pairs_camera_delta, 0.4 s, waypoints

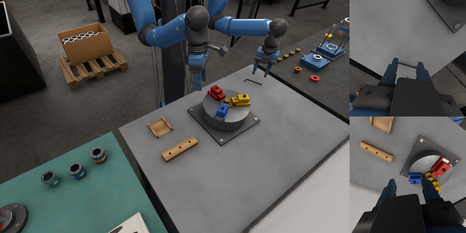R 98 -130 730, 13 75 65, 34 -65 68, 60. L 431 -222 965, 1 65 76, -89 -34 30, 46. Base. Camera 715, -1 -65 -76

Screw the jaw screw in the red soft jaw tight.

done
